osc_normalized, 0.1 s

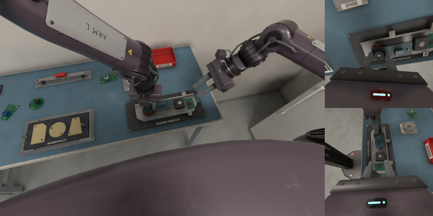R 409 -233 122, 1 69 -72, 100 -2 0, 32. L 416 -31 69, 0 1 -100, -30 -95 -1, 37. Base. Head -14 62. Camera 117 -19 614, 45 -11 -89, -24 -97 0

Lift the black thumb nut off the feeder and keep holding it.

[0.000, 0.000, 0.000, 0.000, 0.000, 0.000, 0.42, 0.000, 0.000, 0.000, 0.002, 0.001, 0.263, 1.00, 0.000, 0.000, 0.000, 0.000, 0.000]
